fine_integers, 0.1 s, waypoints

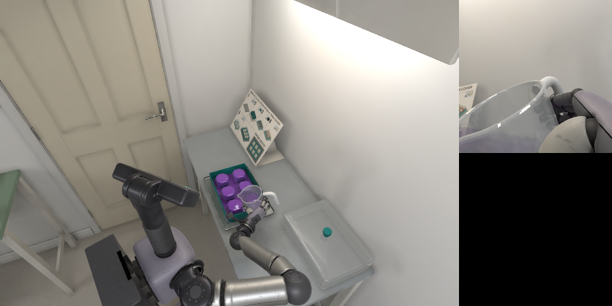R 473 62 168, 53 79 -30, 83 -41 38, 81, tips 18 -13 102, 17 83 105, 3 81 106, -11 79 102. Base. Camera 3 -447 1099, 41 61 -68, 81 -58 -3
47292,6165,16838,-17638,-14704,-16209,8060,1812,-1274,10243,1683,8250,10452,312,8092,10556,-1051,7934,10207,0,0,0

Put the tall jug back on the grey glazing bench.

44478,-2895,14838,-15696,-13959,-13676,6727,1571,3638,10246,1703,5044,10320,409,5733,10172,-984,7319,10227,12,-86,8
